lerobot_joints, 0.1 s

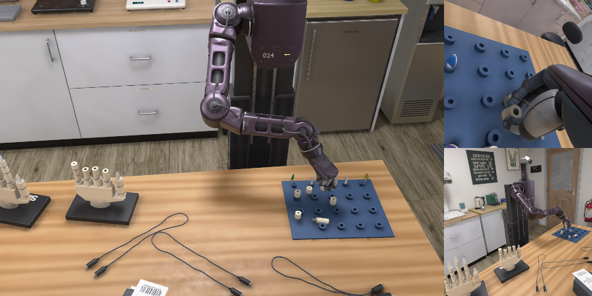R joints 55 16 -84 94 34 -58 38, 466 104 929, 0 0 -100, 71 70 -1, 10, tips 13 27 104, 20 50 105, 5 50 104, -8 34 49, -18 34 44. Torso joints 792. Base. Camera 1409 -302 1877, -77 7 -63, 9 100 0
{"j1.pos": 54.9, "j2.pos": 16.0, "j3.pos": -83.5, "j4.pos": 93.9, "j5.pos": 34.3, "j6.pos": -58.1, "j7.pos": 38.5, "grip.pos": 13, "thumb_x.pos": 12.6, "thumb_y.pos": 27.2, "thumb_z.pos": 103.9, "index_x.pos": 19.9, "index_y.pos": 49.9, "index_z.pos": 105.2, "middle_x.pos": 5.1, "middle_y.pos": 49.8, "middle_z.pos": 104.4, "ring_x.pos": -7.9, "ring_y.pos": 33.7, "ring_z.pos": 49.1, "little_x.pos": -18.0, "little_y.pos": 34.0, "little_z.pos": 44.0, "t1.pos": 792.1, "forward.pos": 0.0, "left.pos": 0.0, "turn_left.pos": 0.0}

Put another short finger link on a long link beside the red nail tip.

{"j1.pos": 57.2, "j2.pos": 25.8, "j3.pos": -82.7, "j4.pos": 103.1, "j5.pos": 37.5, "j6.pos": -60.0, "j7.pos": 40.2, "grip.pos": 0, "thumb_x.pos": 13.6, "thumb_y.pos": 39.2, "thumb_z.pos": 100.4, "index_x.pos": 18.7, "index_y.pos": 44.2, "index_z.pos": 103.2, "middle_x.pos": 5.1, "middle_y.pos": 45.9, "middle_z.pos": 103.4, "ring_x.pos": -7.9, "ring_y.pos": 34.2, "ring_z.pos": 48.3, "little_x.pos": -17.9, "little_y.pos": 34.9, "little_z.pos": 43.0, "t1.pos": 793.4, "forward.pos": 0.0, "left.pos": 0.0, "turn_left.pos": 0.0}
